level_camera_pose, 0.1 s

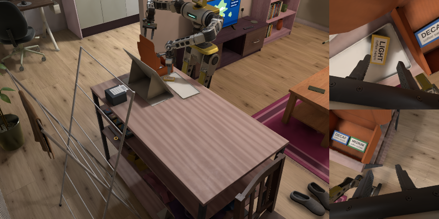R -148 1018 2219, -14 91 -39, -94 0 34, 50. L 27 1120 1848, 0 100 1, 20 -1 98, 59. Base. Camera 2058, -1 63 78, 100 1 0
R463754805486591461406500534050 L507780712500600501520499598059 B500500500

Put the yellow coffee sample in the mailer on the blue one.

L507783708500600500513500599059
